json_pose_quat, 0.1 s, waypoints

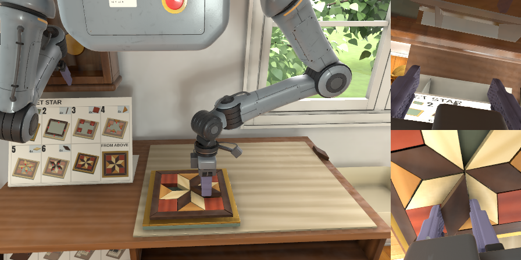R 43 -133 64, 0 0 -100, 100 -1 0, 37. L 336 381 323, 56 0 -83, 0 -100 0, 94. Base. Camera -678 -65 595, 90 -5 -42, -5 -100 0
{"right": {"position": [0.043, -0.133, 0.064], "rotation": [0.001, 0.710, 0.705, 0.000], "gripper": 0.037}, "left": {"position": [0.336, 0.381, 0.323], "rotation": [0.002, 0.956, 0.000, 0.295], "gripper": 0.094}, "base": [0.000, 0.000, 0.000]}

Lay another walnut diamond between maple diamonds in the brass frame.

{"right": {"position": [0.043, -0.133, 0.061], "gripper": 0.027}, "left": {"position": [0.335, 0.380, 0.323], "rotation": [0.000, 0.957, 0.001, 0.290]}, "base": [-0.001, 0.000, 0.000]}
